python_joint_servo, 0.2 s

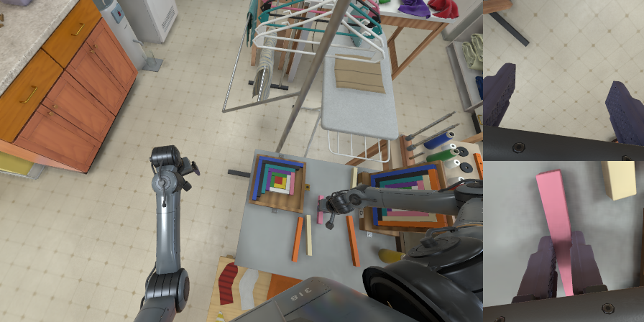R joints -5 68 -62 94 -23 -26 125, 151 -432 915, 0 0 -100, 58 81 0, 18. L joints 16 -5 -18 87 3 -104 16, 502 99 1129, 0 0 -100, 0 100 0, 94. Torso joints 756. Base. Camera 211 -23 1863, 33 -15 -93, -41 -91 0
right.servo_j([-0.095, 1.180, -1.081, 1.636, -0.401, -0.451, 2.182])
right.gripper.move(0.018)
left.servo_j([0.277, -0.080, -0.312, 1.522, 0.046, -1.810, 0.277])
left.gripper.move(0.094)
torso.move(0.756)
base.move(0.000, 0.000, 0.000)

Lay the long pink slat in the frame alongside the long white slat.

right.servo_j([-0.101, 1.209, -1.074, 1.676, -0.409, -0.459, 2.200])
right.gripper.move(0.000)
